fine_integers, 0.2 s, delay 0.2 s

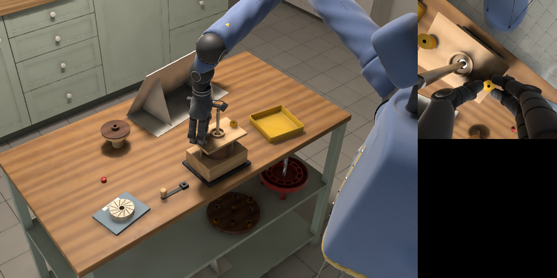R 674 -56 1017, 0 0 -100, -19 98 0, 13, tips 0 -19 176, 15 17 177, -15 17 177. Camera 23 1093 2122, 36 -67 -64, -87 -49 1
67413,-5592,101681,-3016,31244,-11,1311,0,-1859,17562,1517,1691,17680,-1517,1714,17657

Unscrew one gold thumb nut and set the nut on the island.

67547,-5455,101808,-14627,27787,29,0,0,-286,16970,1517,660,17305,-1517,743,17362
